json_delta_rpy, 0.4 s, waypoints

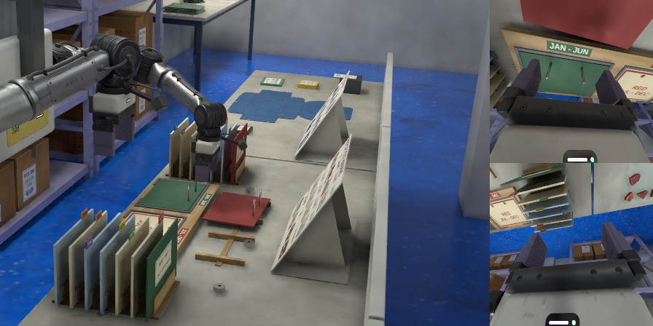R 419 -280 412, 0 0 -100, 0 -100 0, 94. L 441 404 115, -3 0 -100, 1 -100 0, 94. Base. Camera 922 -1574 862, -17 93 -33, 98 20 6

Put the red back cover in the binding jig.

{"right": {"position": {"x": 0.2, "y": -0.2, "z": 0.2}}, "left": {"position": {"x": 162.4, "y": -18.0, "z": 4.8}, "rotation": {"roll": 0.2, "pitch": -1.2, "yaw": -2.4}}, "base": {"forward": 0.0, "left": 0.1, "turn_left": 0.0}}
